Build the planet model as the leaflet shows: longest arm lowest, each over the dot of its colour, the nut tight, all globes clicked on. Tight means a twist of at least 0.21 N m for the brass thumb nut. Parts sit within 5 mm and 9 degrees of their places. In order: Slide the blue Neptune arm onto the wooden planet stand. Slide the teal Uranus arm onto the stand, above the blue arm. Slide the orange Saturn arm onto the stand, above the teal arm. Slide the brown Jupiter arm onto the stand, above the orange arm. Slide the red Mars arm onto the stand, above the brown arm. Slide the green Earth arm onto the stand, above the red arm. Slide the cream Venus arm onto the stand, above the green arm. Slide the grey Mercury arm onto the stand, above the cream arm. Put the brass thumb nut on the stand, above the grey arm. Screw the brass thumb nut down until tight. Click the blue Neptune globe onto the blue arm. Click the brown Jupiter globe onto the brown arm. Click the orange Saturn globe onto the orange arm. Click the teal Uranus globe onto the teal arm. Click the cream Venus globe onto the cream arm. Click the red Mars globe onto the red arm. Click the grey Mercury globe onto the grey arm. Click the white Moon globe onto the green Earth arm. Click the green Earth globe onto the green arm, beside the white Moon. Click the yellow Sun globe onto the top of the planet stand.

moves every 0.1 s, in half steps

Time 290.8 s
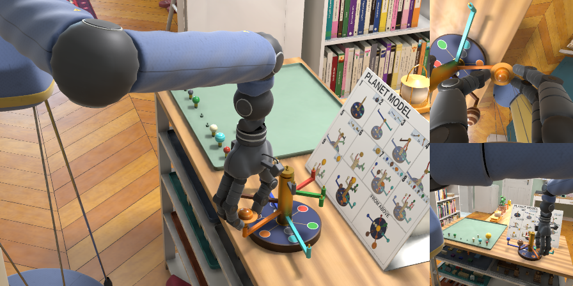C532 R512732550496600498424496435041t500467676i515532678m485530678e454607473

Rt500499500i500501500m500501500
Rt500498500i500502500m500502500
Rt500497500i500503500m500504500
Rt500496500i500504500m500505500
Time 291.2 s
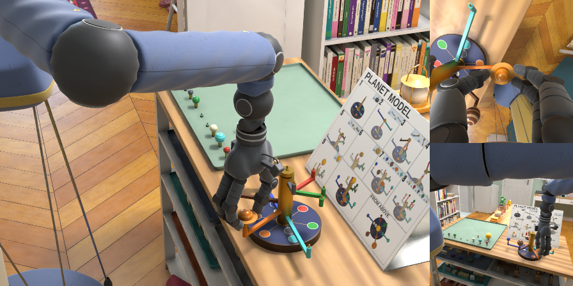C532 R512732550496600498424496435047t500464677i515534678m485533678e454607473

Rt500496500i500505500m500506500
Rt500496500
Ri500502500
hold
R496494500
